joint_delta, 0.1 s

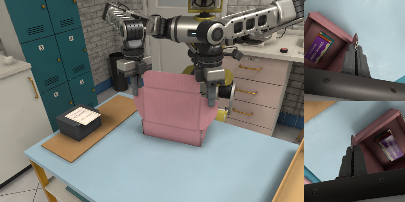R joints 115 21 -110 74 -68 84 -18, 531 -112 169, 7 0 -100, -91 40 -6, 2. L joints 119 22 -117 75 -65 86 -17, 523 145 173, 3 8 -100, 89 46 7, 2. Torso joints 360. Base. Camera 1130 250 534, -77 -39 -50, -42 91 -6

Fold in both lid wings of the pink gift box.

R523518485567491462702498 L521514488555506468692498
